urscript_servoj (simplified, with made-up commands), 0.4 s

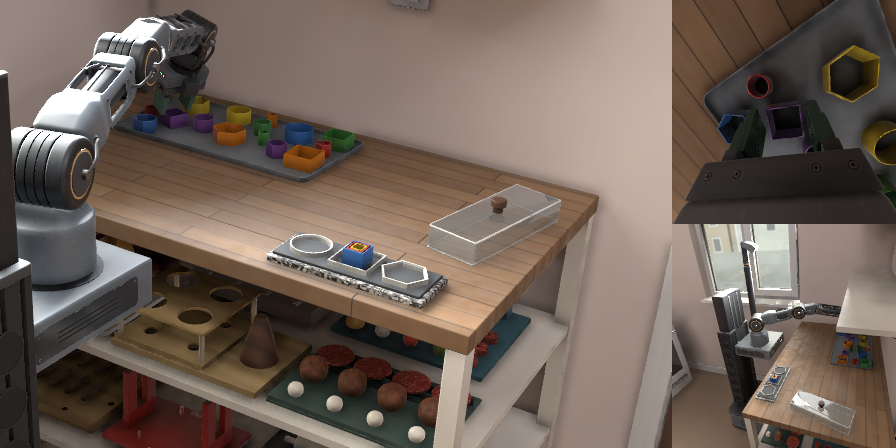R joints -16 69 32 22 65 -59, 704 252 51, 15 39 -91, 93 -36 0, 52. Torso joints 469. Base. Camera -1087 -1095 827, 80 42 -42, 49 -87 7
servoj([-0.2822, 1.2022, 0.5637, 0.3764, 1.1358, -1.0370])
rq_move(114)
set_torso([0.469])
set_base([0.000, 0.000, 0.0000])

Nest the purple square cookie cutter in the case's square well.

servoj([-0.2814, 1.2123, 0.5935, 0.3859, 1.0959, -1.0612])
rq_move(128)
set_base([0.000, 0.000, -0.0003])
